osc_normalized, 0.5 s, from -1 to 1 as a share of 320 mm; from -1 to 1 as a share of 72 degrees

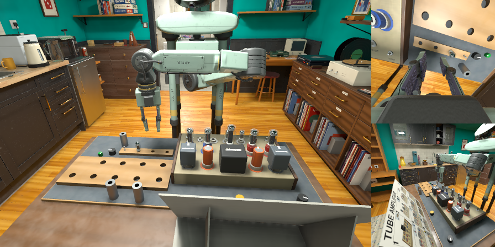R 548 -175 145, 0 1 -100, 22 -98 -1, 32. Base. Camera 1203 -14 514, -88 -4 -48, -4 100 -2

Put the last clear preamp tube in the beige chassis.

[0.004, -0.189, -0.114, 0.000, 0.000, 0.000, 0.47, 0.000, 0.000, 0.000]
